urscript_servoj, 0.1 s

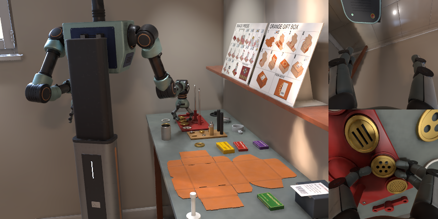R joints 18 10 71 9 -89 -87, 512 -317 18, 0 0 -100, 11 99 0, 48, tips 0 -33 132, 12 32 132, -12 32 132. L joints -44 6 137 4 -85 -85, 218 250 81, 14 0 -99, 0 100 0, 126, tips 0 75 145, 12 -74 147, -12 -74 147. Torso joints 889. Base. Camera -1563 -746 645, 94 25 -25, 25 -97 -4
servoj([0.3145, 0.1747, 1.2349, 0.1641, -1.5509, -1.5163]) # right
rq_move(158) # right
set_thumb([0.000, -0.033, 0.132]) # right
set_index([0.012, 0.032, 0.132]) # right
set_middle([-0.012, 0.032, 0.132]) # right
servoj([-0.7708, 0.1125, 2.3892, 0.0704, -1.4779, -1.4902]) # left
rq_move(0) # left
set_thumb([0.000, 0.075, 0.145]) # left
set_index([0.012, -0.074, 0.147]) # left
set_middle([-0.012, -0.074, 0.147]) # left
set_torso([0.889])
set_base([0.000, 0.000, 0.0000])

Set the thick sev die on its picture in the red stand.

servoj([0.3156, 0.1748, 1.2322, 0.1645, -1.5499, -1.5164]) # right
rq_move(145) # right
set_thumb([0.000, -0.037, 0.137]) # right
set_index([0.012, 0.035, 0.137]) # right
set_middle([-0.012, 0.035, 0.137]) # right
servoj([-0.7691, 0.1110, 2.3884, 0.0695, -1.4794, -1.4914]) # left
set_base([0.000, 0.000, 0.0002])
